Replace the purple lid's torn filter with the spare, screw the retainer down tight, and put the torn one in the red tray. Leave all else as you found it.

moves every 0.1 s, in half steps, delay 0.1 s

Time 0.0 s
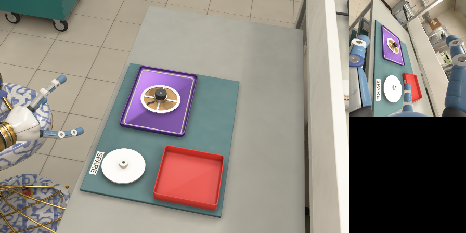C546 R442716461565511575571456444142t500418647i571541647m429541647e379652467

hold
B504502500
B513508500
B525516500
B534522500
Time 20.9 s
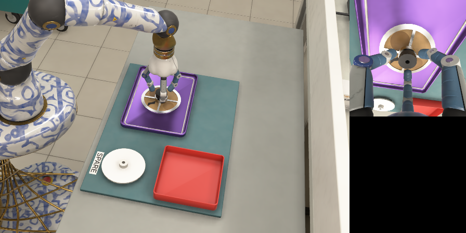C546 R506754519501600500585500448048t500468647i527516646m472516647e436662487

R500500500500614500500e494486531
R500500500500614500500
R499500498500614500500
R501498502500614500500
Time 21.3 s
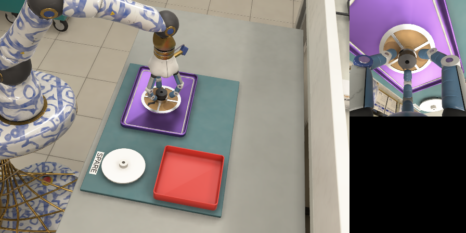C546 R506754519500600501519500402048t500468647i527516646m472516647e435659494

R500498500502612499500e495494522
R500500500500614500500
R500500500500614500500
R501500502500606500500
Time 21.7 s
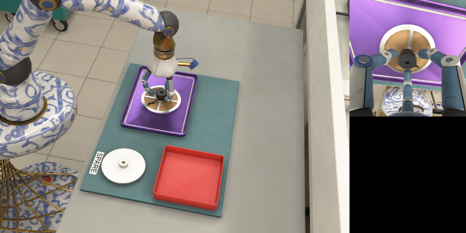C546 R506754519500600501441501420048t500468647i527516646m472516647e434658500

R499500498500566500500
R499500498500526500500
Re499500494
hold
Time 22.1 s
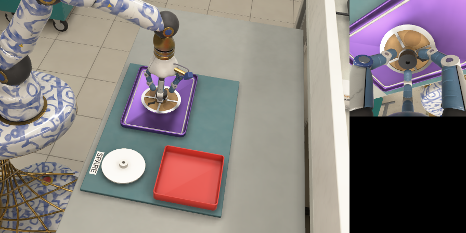C546 R506754519501600501409501459048t500468647i527516646m472516647e434657503

hold
R498502501t500504500i498499500m503498500
Rt500509500i493496500m507496500
R500502500t500513500i490494500m511494500
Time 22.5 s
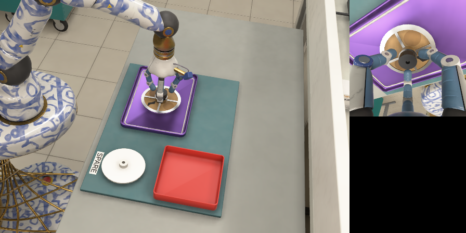C546 R506755519501600501409501459047t500469647i527515646m473516647e434657502

Rt500506500i490494500m510494500
R500500500t500501499i496498500m505497500
R500500500500492500500t500512494i487493493m514492492
R500502500500454500500t500524488i475486484m526485483
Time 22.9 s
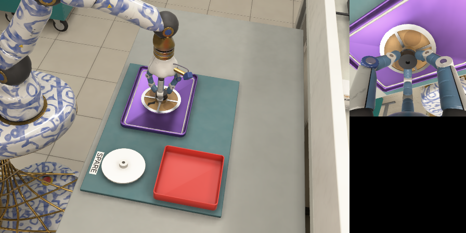C546 R506755519501600501409501459032t500476648i521512648m479512648e434657502

R500500500500412500500t500531483i466481475m534480474
R500498500500390500500i467480475m535481474e503506477
R500498500499386498500i468479475
R500498500499386498500e503508472
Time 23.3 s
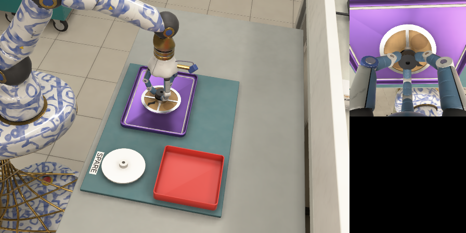C546 R506755519500600501442501418028t500478646i518513646m479510646e434658500

R500498500500388500500i469478476m536482474
R499498498500388500500
R499498498500386500500e506512469
R499498498498386501500
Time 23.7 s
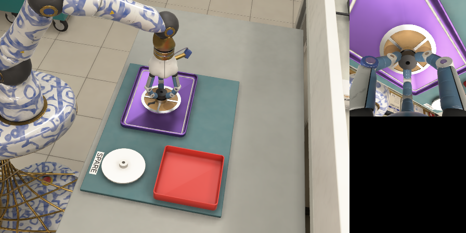C546 R506755519501600501521501402028t500478646i518512646m480511646e435659494

R500498500500386500500e508516464
R500498500500388500500
R500498500500388500500e509520461
R500498500500386500500
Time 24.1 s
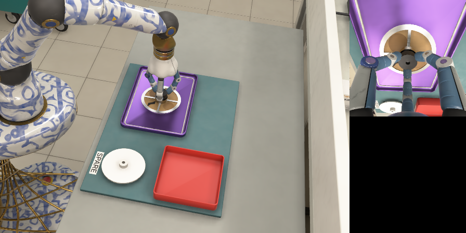C546 R506755519500600501586500450028t500478646i519512646m480511646e437662487

R502498499500388500500e510526460
R502498499500386500500i469477475
R502498499500388500500e513530461
R500498500500386500500
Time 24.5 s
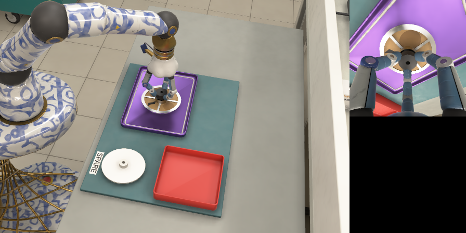C546 R506755519500600501596500529028t500478646i519512646m480511646e439668479

R500498500500388500500e514534463
R500498500500388500500
R500498500500388500500e516538467
R501498502500386500500
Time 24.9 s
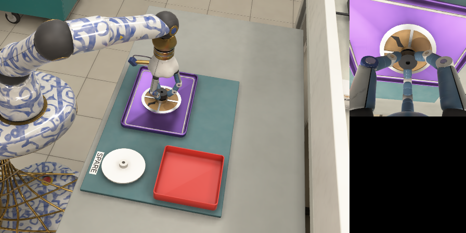C546 R506755519500600501543499590028t500478646i519511646m480511646e442675471

R501498502500386500500e515542471
R499498503500386500500
R498498501500386500500
R498498501500388500500e514540478
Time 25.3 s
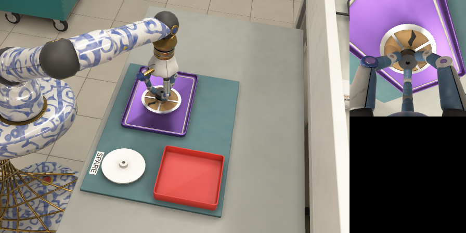C546 R506755519501600501462500593028t500478646i519511646m480511646e445683465

R498498501500386500500
R498498501500386500500e517540484
R498498501498388501500
R498498501498386501500e517538488
